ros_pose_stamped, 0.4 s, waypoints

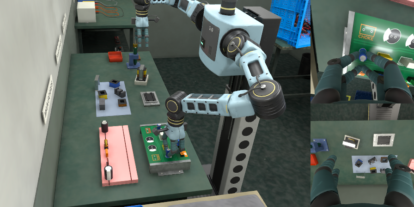R 360 -322 277, 0 0 -100, 0 100 0, 112, tips 19 -66 131, 19 66 131, -19 66 131, -19 -66 131. L 330 319 62, 1 1 -100, 21 -98 -1, 9, tips 19 14 130, 19 -12 130, -19 -6 129, -19 4 129. Base. Camera 596 1181 826, -18 -83 -52, -98 19 4
right_pose: {position: {x: 0.3601, y: -0.3223, z: 0.2775}, orientation: {x: 0.000, y: -1.000, z: -0.001, w: 0.001}}
right_gripper: {position: 0.1117}
right_thumb: {thumb_x: 0.0186, thumb_y: -0.0659, thumb_z: 0.1312}
right_index: {index_x: 0.0186, index_y: 0.0657, index_z: 0.1312}
right_middle: {middle_x: -0.0186, middle_y: 0.0657, middle_z: 0.1312}
right_ring: {ring_x: -0.0186, ring_y: -0.0657, ring_z: 0.1312}
left_pose: {position: {x: 0.3300, y: 0.3185, z: 0.0621}, orientation: {x: -0.995, y: -0.103, z: -0.004, w: 0.004}}
left_gripper: {position: 0.0091}
left_thumb: {thumb_x: 0.0186, thumb_y: 0.0137, thumb_z: 0.1297}
left_index: {index_x: 0.0186, index_y: -0.0116, index_z: 0.1300}
left_middle: {middle_x: -0.0186, middle_y: -0.0065, middle_z: 0.1291}
left_ring: {ring_x: -0.0186, ring_y: 0.0036, ring_z: 0.1291}
base: {forward: 0.0000, left: 0.0000, turn_left: 0.000}

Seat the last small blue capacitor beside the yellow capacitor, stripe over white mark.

right_pose: {position: {x: 0.3603, y: -0.3223, z: 0.2773}, orientation: {x: 0.000, y: -1.000, z: -0.001, w: 0.002}}
left_pose: {position: {x: 0.3293, y: 0.3186, z: 0.0540}, orientation: {x: -0.995, y: -0.103, z: -0.003, w: 0.004}}
left_gripper: {position: 0.0000}
left_thumb: {thumb_x: 0.0186, thumb_y: -0.0037, thumb_z: 0.1211}
left_index: {index_x: 0.0186, index_y: 0.0161, index_z: 0.1133}
left_middle: {middle_x: -0.0186, middle_y: 0.0180, middle_z: 0.1140}
left_ring: {ring_x: -0.0186, ring_y: -0.0203, ring_z: 0.1129}
base: {forward: -0.0002, left: 0.0002, turn_left: 0.000}
